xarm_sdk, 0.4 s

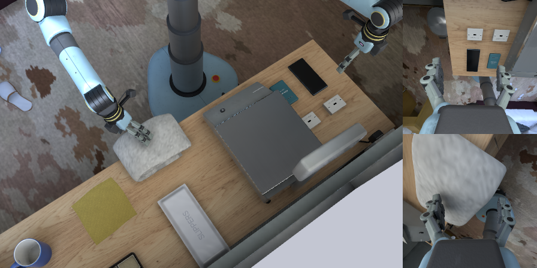R 358 -434 34, 30 18 -94, -81 -47 -35, 104. L 614 241 231, 0 0 -100, 0 -100 0, 104. Camera 881 -519 1262, -30 21 -93, 57 82 0
right.set_servo_cartesian([358.1, -434.1, 34.3, -159.4, -0.1, -59.6])
right.set_gripper_position(850)
left.set_servo_cartesian([614.1, 241.4, 231.4, 180.0, 0.1, 0.0])
left.set_gripper_position(850)

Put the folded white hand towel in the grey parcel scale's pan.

right.set_servo_cartesian([355.7, -434.5, 32.8, -160.0, 0.4, -59.3])
left.set_servo_cartesian([614.9, 241.1, 231.1, 180.0, 0.0, 0.0])
